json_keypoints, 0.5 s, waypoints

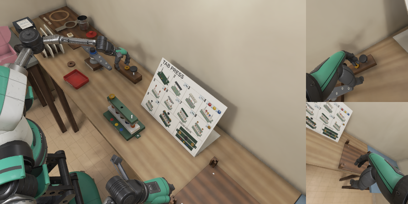R 440 -411 258, 0 0 -100, 100 -1 0, 50, tips 15 14 124, 24 79 126, 7 79 126, -10 40 66, -21 39 59. L 597 360 144, 0 -1 -100, -91 -42 1, 44, tips 15 -17 124, 23 -76 125, 6 -77 125, -10 -40 66, -21 -39 60. Base. Camera 313 -658 1064, 27 58 -77, 91 -42 0
{"right": {"points": [439.0, -410.2, 378.0, 404.7, -410.3, 257.8, 474.5, -411.1, 258.2], "thumb": [14.7, 14.4, 123.9], "index": [24.0, 79.2, 125.9], "middle": [6.7, 79.3, 125.7], "ring": [-9.9, 40.2, 65.9], "little": [-21.0, 39.3, 59.2]}, "left": {"points": [597.5, 361.0, 264.3, 567.9, 346.9, 144.5, 626.1, 373.9, 144.1], "thumb": [14.9, -17.2, 124.3], "index": [23.4, -76.0, 125.4], "middle": [5.9, -76.7, 124.9], "ring": [-10.0, -40.4, 66.1], "little": [-21.2, -38.9, 59.6]}, "base": [0.0, 0.0, 0.000]}

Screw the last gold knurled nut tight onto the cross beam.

{"right": {"points": [439.1, -410.4, 378.4, 404.7, -410.5, 258.2, 474.7, -411.3, 258.6], "thumb": [14.5, 14.5, 123.9], "index": [24.0, 79.3, 125.9], "ring": [-10.0, 40.1, 65.9], "little": [-21.1, 39.3, 59.0]}, "left": {"points": [644.0, 429.6, 216.4, 616.6, 412.4, 96.5, 671.7, 445.4, 96.4], "thumb": [14.5, -17.1, 124.3], "ring": [-10.1, -40.1, 65.7], "little": [-20.9, -38.8, 59.7]}, "base": [0.0, 0.1, 0.000]}
